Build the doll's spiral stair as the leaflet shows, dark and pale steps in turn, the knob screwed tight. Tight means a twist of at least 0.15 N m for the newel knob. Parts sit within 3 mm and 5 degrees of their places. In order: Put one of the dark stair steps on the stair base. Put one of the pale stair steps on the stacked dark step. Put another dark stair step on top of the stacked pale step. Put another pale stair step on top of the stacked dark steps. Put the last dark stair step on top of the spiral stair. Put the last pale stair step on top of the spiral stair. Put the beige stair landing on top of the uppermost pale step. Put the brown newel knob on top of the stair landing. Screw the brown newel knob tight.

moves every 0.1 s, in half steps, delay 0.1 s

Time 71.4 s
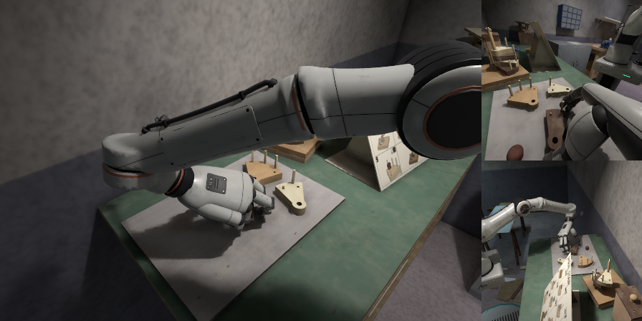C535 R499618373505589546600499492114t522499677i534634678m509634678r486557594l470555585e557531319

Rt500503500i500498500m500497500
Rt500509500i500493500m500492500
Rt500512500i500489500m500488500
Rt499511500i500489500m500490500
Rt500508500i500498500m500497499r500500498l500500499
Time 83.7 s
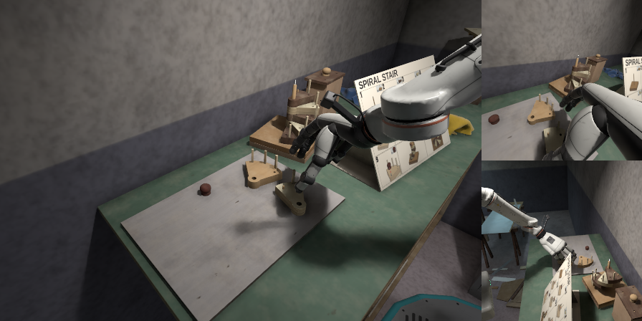C535 R539602386453588508512498599114t521498677i534634678m509634678r486557594l470556585e646479340

R505522488
hold
hold
hold
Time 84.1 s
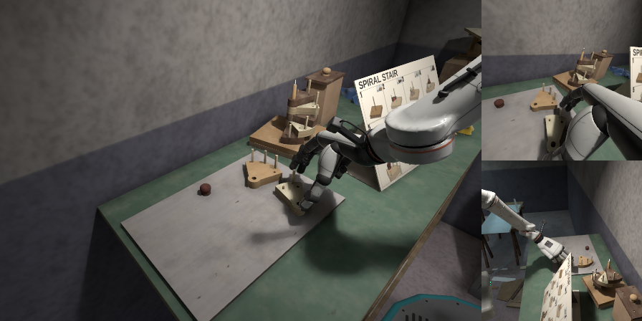C535 R540608382455589505507498600114t521498677i534634678m509634678r486557594l470556585e644480339

R500522503497500500500
R498544504496500501500
R500548506
R501534502
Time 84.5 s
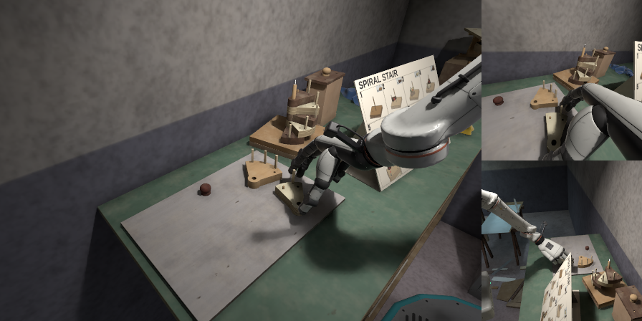C535 R540613382455589504507499600114t521498677i534634678m509634678r486557594l470556585e640482340

R503516500
R503504500
hold
Rt500503500i500498500m500497500
R503498500t500509500i500492500m500492500
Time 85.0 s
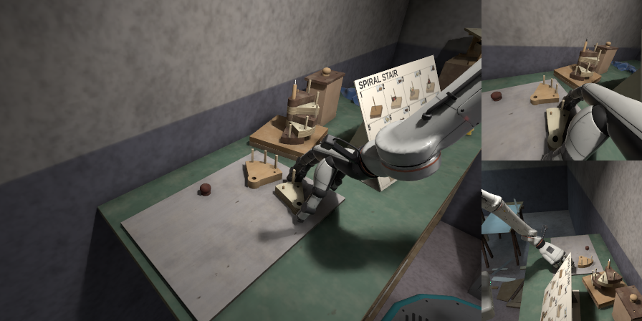C535 R539618383454589503507500600114t521498677i534634678m509634678r486557594l470556585e637484341

Rt500512500i500488500m500488500
Rt500511500i500489500m500490500
Rt500509500i499496500m500495499r500500498l500500499
Rt501526499i499491500m499490498r500500496l500500496
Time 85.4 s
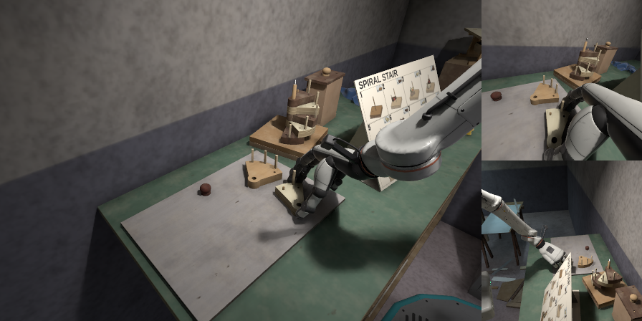C535 R540618382454589503507500600096t521507676i534624678m509624678r486557594l470556585e637484341

Rt503542496i498483500m499482497r500500496l501501496
Rt503543495i499481500m499480497r500500496l501501496
Rt503543494i499478499m500477497r500500496l501501496
Rt502542494m500478497r500501496
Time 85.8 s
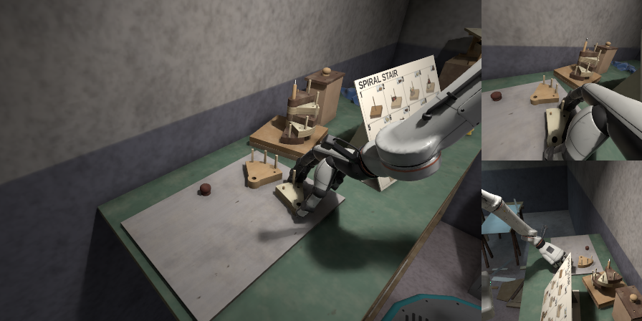C535 R540618382454589503507500600093t521510677i534625678m509625678r486557589l470557580e637484341

Rt502540495i498479499r500501496l501501497
Rt502539495i498480499m499479497r500501496l500501497
R503492500t502536495i498481499m500480497r500501496l500501497
R503466500t502535496i499482499m500481497r500501496l500501497
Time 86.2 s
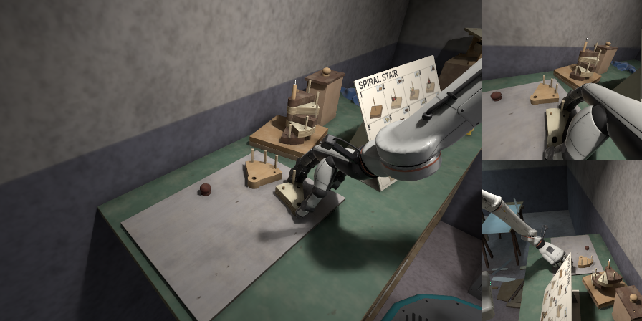C535 R540618383454589503507500600093t521510677i534624678m509624678r486558584l470558575e637484341

R503436500t502534496i499483499m500482497r500501497
R501410502t502532497i499484500m500483498r499502498l500501498
R501404502t502531497i499485500m500484498
R501434502t501529498i499486500m500485498r499502499
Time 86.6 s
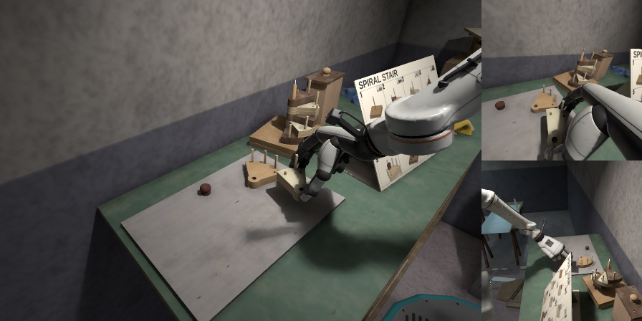C535 R540606383454589504507500600093t521510677i534624678m509624678r486559580l469559573e645480340

R503478500
Rt501528498
R500500500t502530497m499484498
Rt502531497i498485500
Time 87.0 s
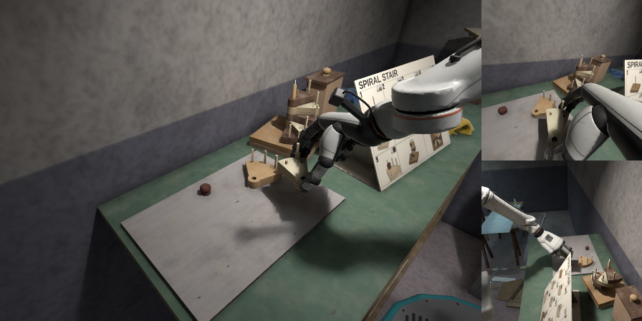C535 R540598382454589503507500600093t521510677i534624678m509624678r485561580l469560572e651478339

hold
R501492507
R496468535500504500500
R493440566500508500500t502532497i499484499m500483498
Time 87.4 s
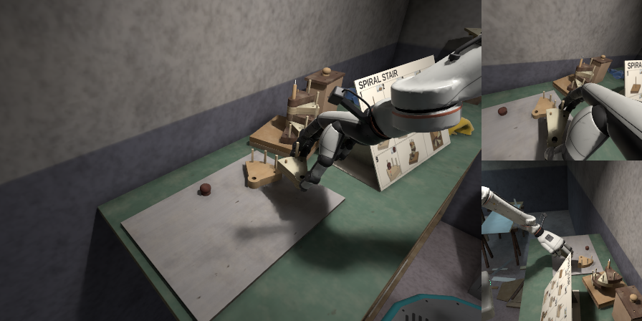C535 R539597384455589504507500600093t521510677i533624678m508624678r485561580l469560572e651478339

R496428582500508500500
R502428585500508500500
R506430584500508500500i499484500
R510430586502508499500
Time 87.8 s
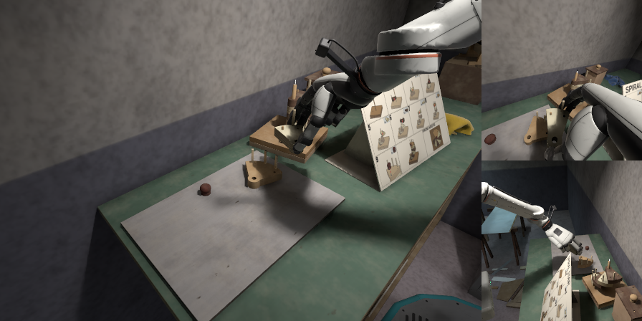C535 R538582401455589506513500599093t521510677i533624678m509624678r485561580l469560572e655476342

R513432589503506500500t501530497i499485500m500484498
R517436591503506500500
R522442591500506500500
R524446593500506500500
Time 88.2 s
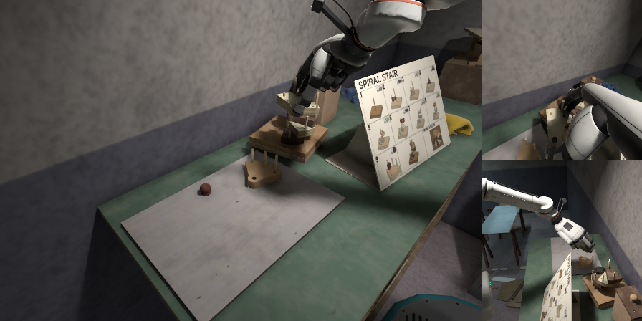C535 R541568421456589508517500599093t521510677i534624678m509624678r485561580l469560572e658476345

R526452596
R529458596503506500500
R533466598503506500500
R536474601503506500500
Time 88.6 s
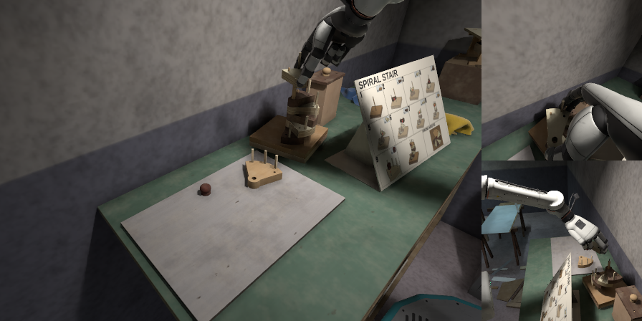C535 R547559442457590509520501598093t521510677i534624678m509624678r485561580l469560572e658476350

R539492601501508502500
R538508597501510502500
R531528573503512503500
R522538547504514502500
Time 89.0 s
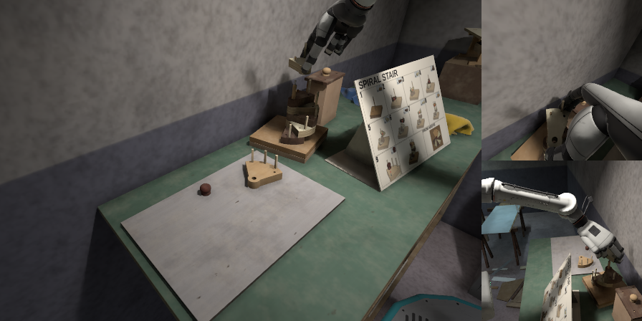C535 R554559464457590510525501597093t521510677i534624678m509624678r485561580l469560572e655479357

R513528521
R504512505
hold
hold
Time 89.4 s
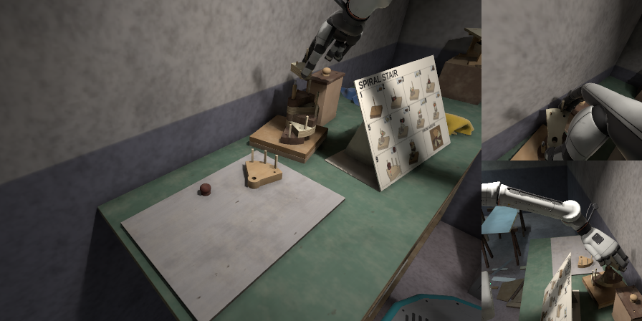C535 R557564468457589514530500595093t521510677i534624678m509624678r485561580l469560572e653480361

hold
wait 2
R500500497
hold
R500498497
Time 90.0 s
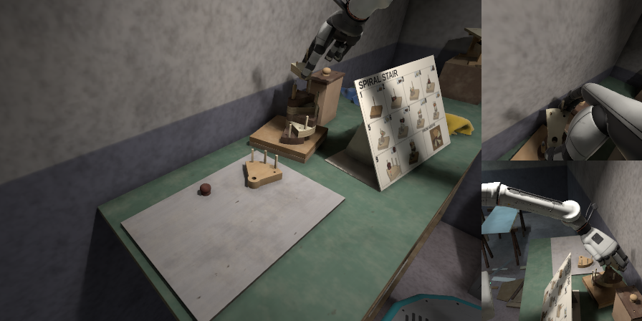C535 R556564468457589514531500595093t521510677i534624678m509624678r485561580l469560572e653480361

hold
hold
R486498502500500503500
R471500506
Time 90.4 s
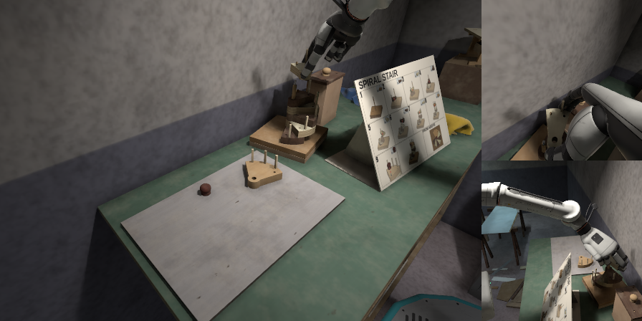C535 R556564468457589514531500595093t521510677i534624678m509624678r485561580l469560572e653480360

R471504506
R480506504
R491510502
R500518500
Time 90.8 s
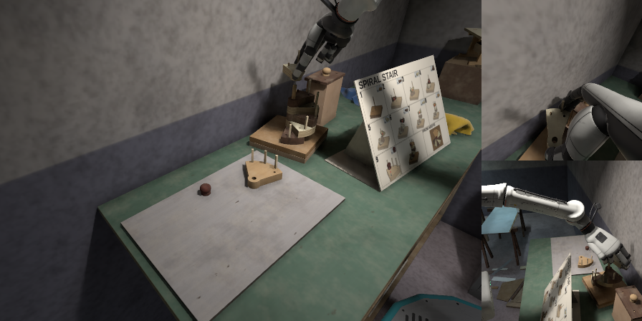C535 R550565469456589514530500595093t521510677i534624678m509624678r485561580l469560572e649483363

R503524500
R502524499501500502500
R502514499
R503502497
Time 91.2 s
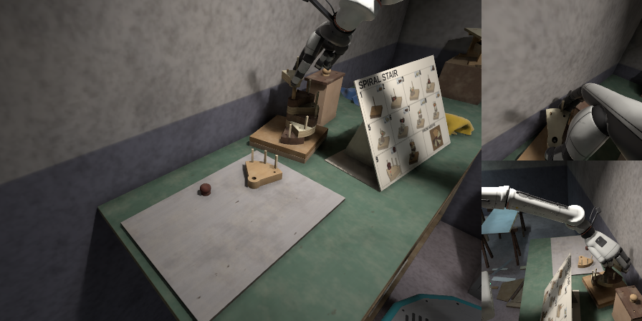C535 R550571470456589514531500595093t521510677i534624678m509624678r485561580l469560572e648483364

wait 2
R502498499
hold
R502502499
R502526499
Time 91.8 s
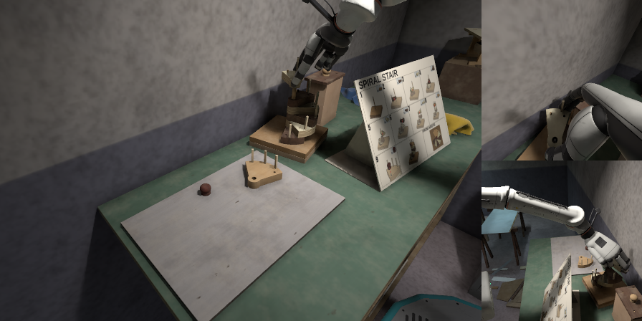C535 R550571470456589514531500595093t521510677i534624678m509624678r485561580l469560572e648483364

R502548499
R502544499
R503522497
R503512497
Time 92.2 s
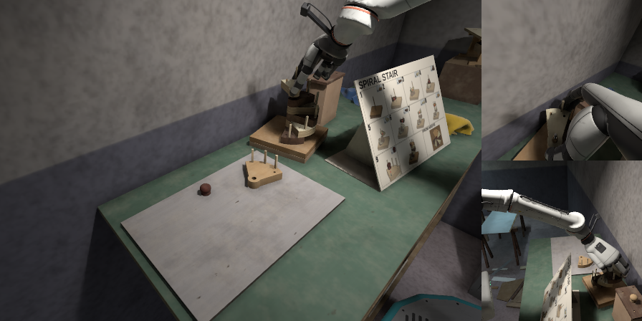C535 R550579470456589514530500595093t520510677i534624678m509624678r485561580l469560572e646485366

R503512497
R502508499
hold
R502502499
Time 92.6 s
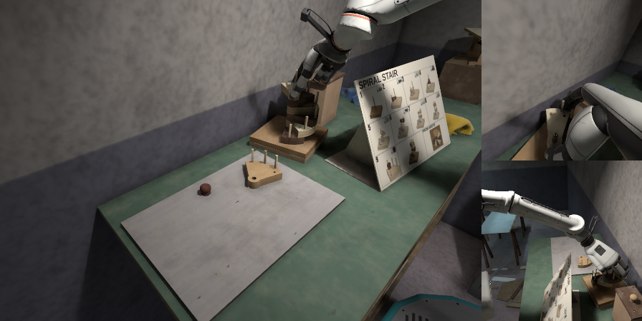C535 R550581470456588514531500595093t521510676i534624678m509624678r485561580l469560572e645485366

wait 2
Rt501515500i499492500m500492500
Rt499500500i500499500m500499500
Rt500499500i500501500m500501500
Rt500499500i500502500m500501500
Rt500499500i500502500m500502500
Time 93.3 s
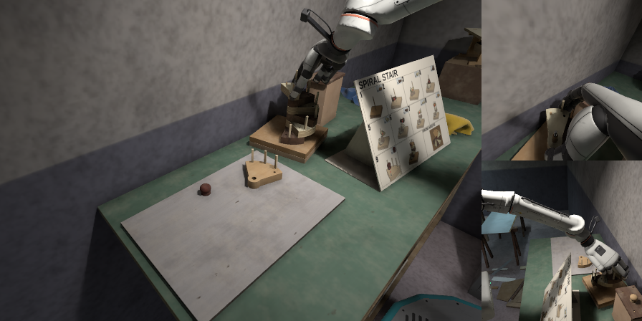C535 R550581470456589514531500595097t521508676i534626678m509626678r485561580l469560572e645485366

Rt500498500i500502500m500502500
R502498499t500493500i500506500m500507500r500500504l501498504
Rt500494500m500506500r500498505l500498504
Ri500502500m500502500r500497510l501497508
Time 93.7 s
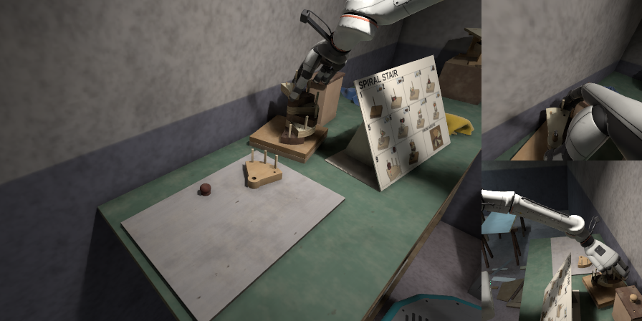C535 R550581469456589514531500595103t521505677i534629678m509630678r485560581l469559573e645485366

Rl500499505
R503486500r500500505l501500504
R503464500r500500503l501500502
R510444487500508500500t500498500i500502500m500502500r500500503l501500502
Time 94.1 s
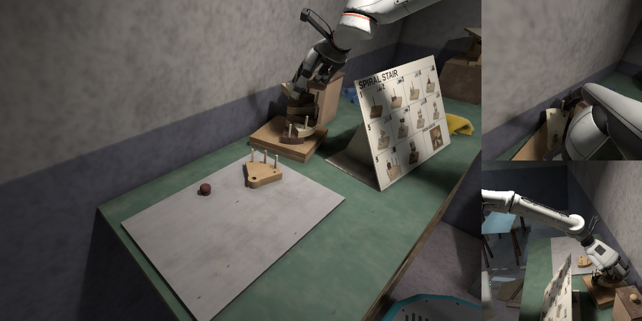C535 R550580470456589514531500595109t521501677i534632678m509632678r486558591l469557581e645485366

R524434464499522498500l500500502
R519438436499532496500m500502500l500500502
R497456413499534496500
R472482403499530496500r500499501l501499501
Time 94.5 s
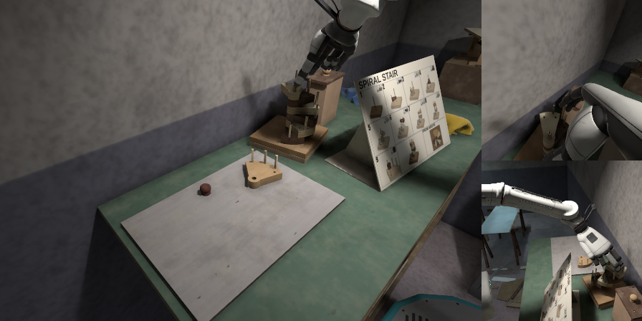C535 R553567460460589521547500588113t521499676i534634678m509634678r486558593l469556584e649481360

R458500402499526496500l501499501
R452516404499522496500
R452528407497520497500
R449540409497520497500
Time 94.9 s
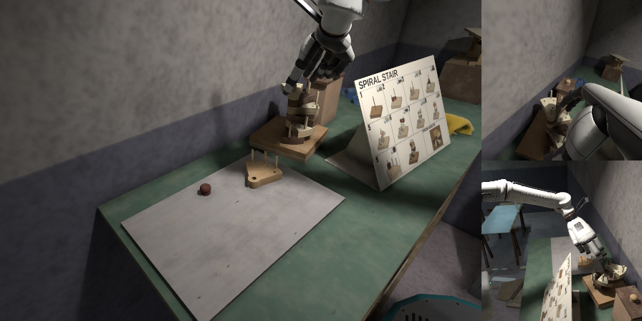C535 R545567440466590529563499578113t521499676i534634678m509634678r486557594l470555585e642483354

R449546415497520497500
R448554418499520498500
R452560425499520498500
R453568427497518500500
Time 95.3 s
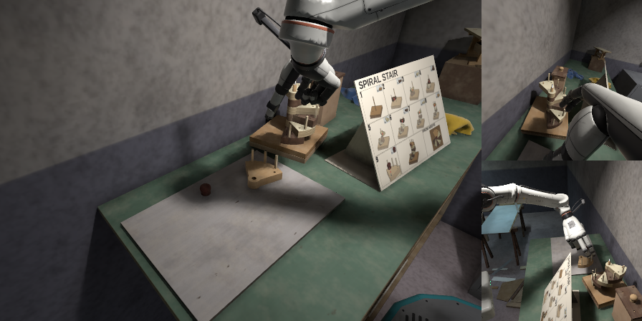C535 R534578422473590533574498567113t521499676i534634678m509634678r486557594l470555585e628491351

R456572433498518501500
R458578438500518500500
R460586447501518502500
R467584458503516503500
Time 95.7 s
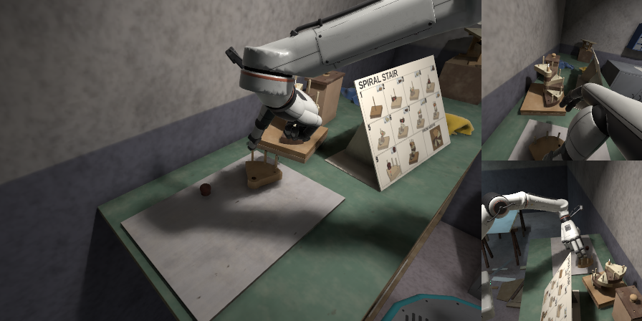C535 R525594408478591537583498555113t521499676i534634678m509634678r486557594l470555585e613505348

R478576471504512505500
R489554483504506505500
R498526494
hold
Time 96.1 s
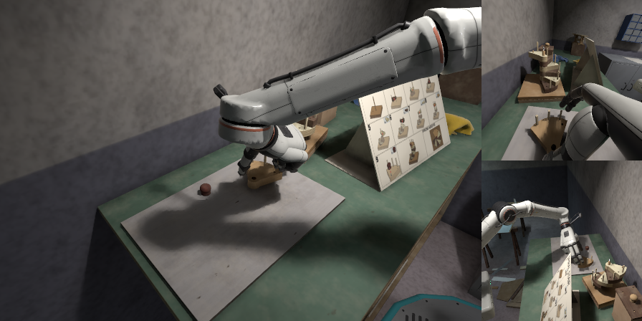C535 R520607403480589541588497548113t521499676i534634678m509634678r486557594l470555585e603519345

hold
hold
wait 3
R503498503
hold
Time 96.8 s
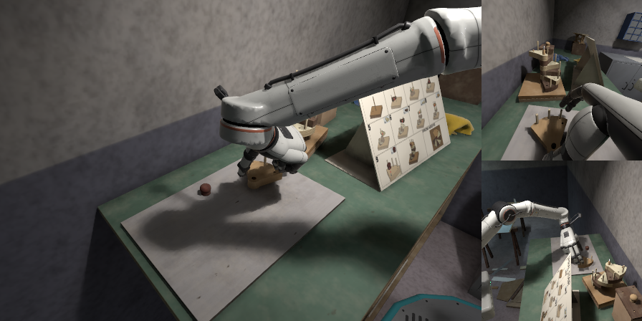C535 R520608403479589541588498548113t521499676i534634678m509634678r486557594l470555585e603519345

hold
hold
R506522500498502501500
R506544500
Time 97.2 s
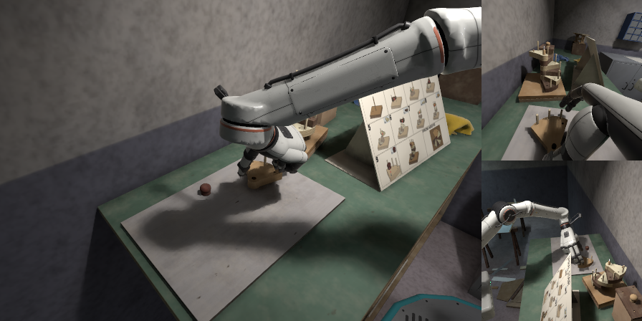C535 R520608403479589541588498548114t521499676i534634678m509634678r486557594l470555585e603519346

R506548500
R503534500
R503518500
hold
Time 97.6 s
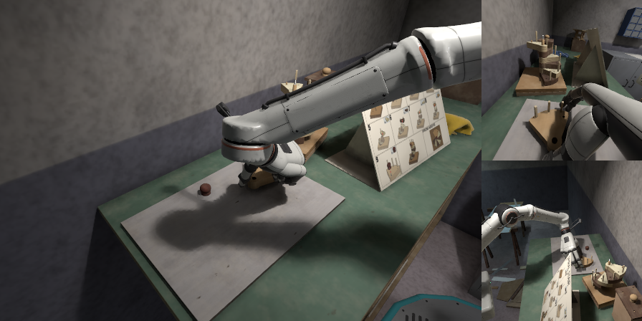C535 R520618403479589541588499547113t521499676i534634678m509634678r486557594l470555585e601522346

hold
Rt500503500i500497500m500497500
Rt500509500i500492500m500492500
Rt500512500i500488500m500488500
Rt500504500i500498500m500498500
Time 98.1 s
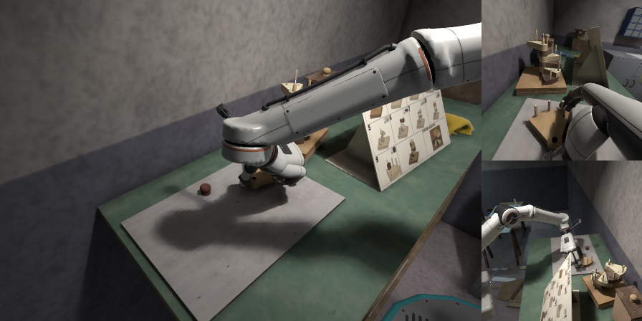C535 R520618403479589540588499548106t521503677i534630678m509630678r486557594l470555585e601523346

Rt501516500i499493500m500493499r500501497l500501498
Rt502532498i499485500m500486498r500500496l501500496
Rt503543495i498478499m500479497r500500496l501501496
Rr500500496l501501496
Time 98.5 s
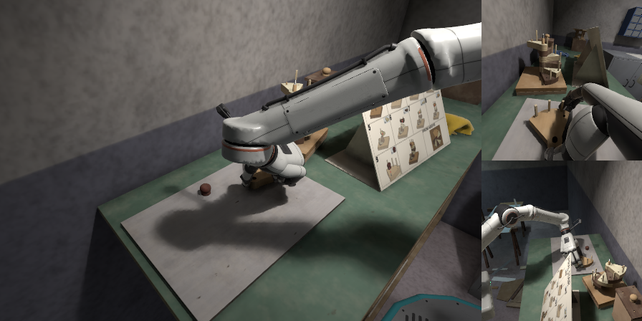C535 R520618403479589540588499548094t521510677i534625678m509625678r486557592l470556582e601523346

Rt502542494i498476499m499478497r500500496l501501496
Rt502540495i498478499m499479497r500501496
R503492500t502537495i498479499m500480497r500501496l500501497
R503466500t502535496i499481499m500482497r500501496l500501497
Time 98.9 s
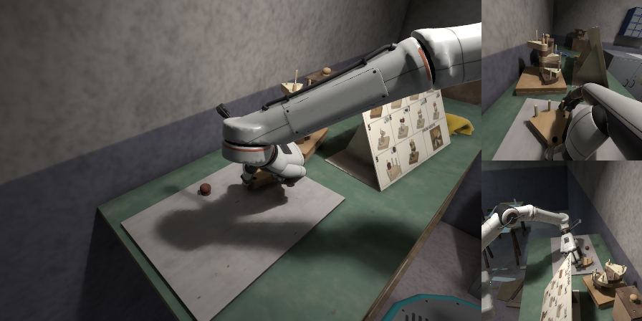C535 R520618403479589540588499548092t521511677i534624678m509624678r486557587l470557578e601523346

R503434500t502534496i499482499r500501496l500501497
R501406502t502532497i499483499m500484498r500501496l500501497
R503404500t502530497r500501497
R503438500t502529497i499484499m500485498r499502498
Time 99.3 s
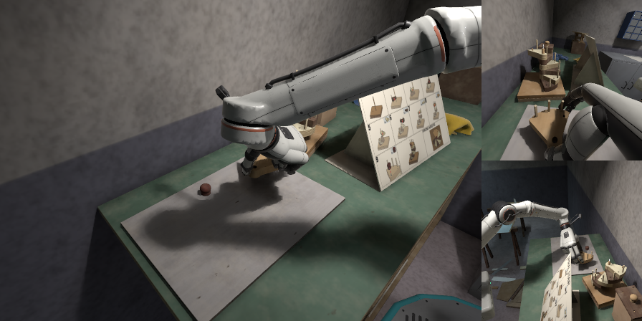C535 R520609403479589540588499548093t521510677i534624678m509624678r486558582l470558574e604517346

R501476502t501528498i499485500l500501499
Rm500486499r499502499
Rt501527498i498486500m500487499
Rt502527498
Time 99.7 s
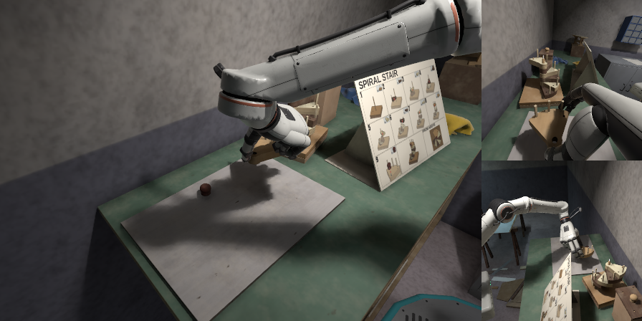C535 R520598403479589540588499548093t521510677i534624678m509624678r485560580l469560572e606515346

Rt502528498m500486498
R504494505500498500500
R506468529500484500500
R510440555500470500500
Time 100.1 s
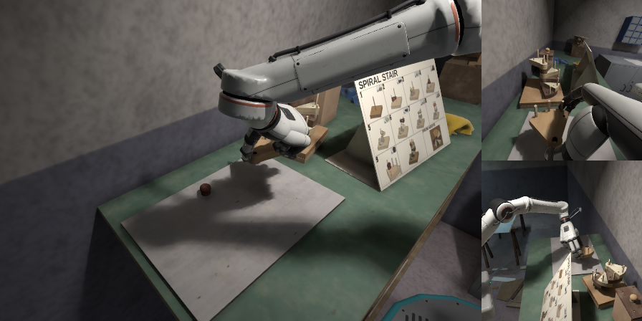C535 R520598404479589540587499549093t521510677i534624678m509624678r485561579l469560572e606514346

R514424569498462501500
R518424574497462500500
R524424577499462498500
R526426580500462500500
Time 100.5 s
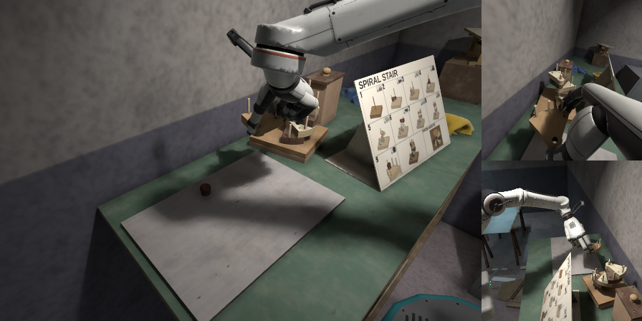C535 R522584417470589533573499569093t521510677i534624678m509624678r485561579l469560572e618500349

R530430582500462500500
R533432585500462500500
R537438587502462499500
R541444586502462499500
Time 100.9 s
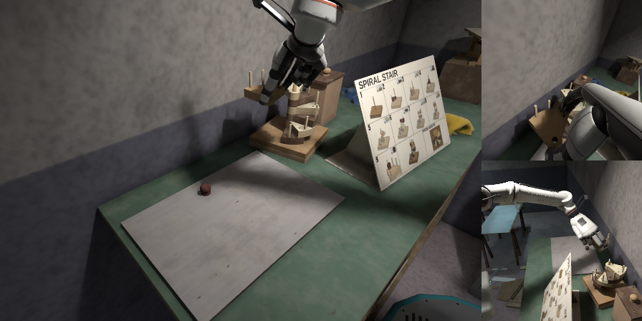C535 R528568436462590521546499589093t521510677i534624678m509624678r485561579l469560572e633488354

R543450584500464500500
R546456585501464502500
R547466583501462502500
R547476580501462502500
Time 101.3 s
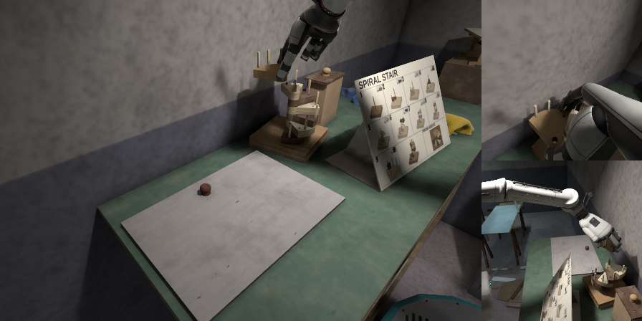C535 R536559453458590509519499598093t521510677i534624678m509624678r485561579l469560572e645483358

R548484575501464502500
R544494567500466503500
R538504557501470504500
R533516548501472504500
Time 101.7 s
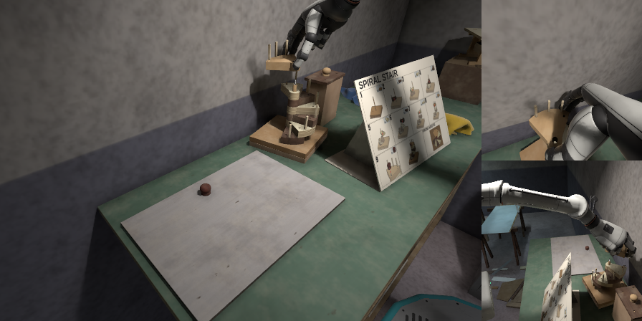C535 R544557466457590498495499600093t521510677i534624678m509624678r485561579l469560572e652482364

R525528536500472506500
R518534524499474508500
R510524512501484507500
R507508505
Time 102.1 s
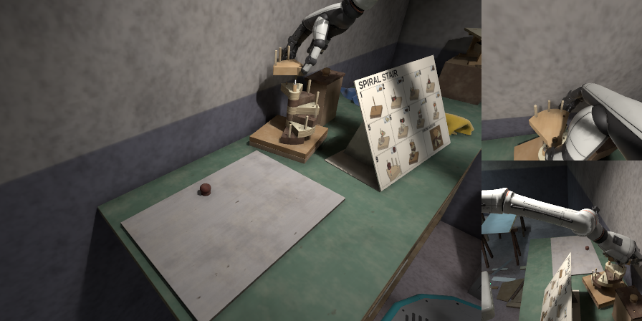C535 R549563474456589488472499596093t521510677i534624678m509624678r485561579l469560572e653484371

R503500500
hold
hold
hold
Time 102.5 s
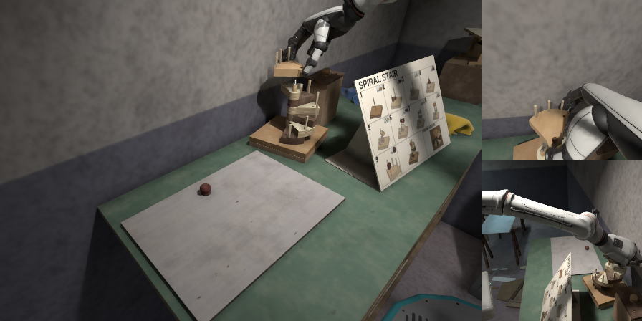C535 R550564475455588488472498596093t521510677i534624678m509624678r485561579l469560572e653485372

hold
hold
R500498497
R500498494
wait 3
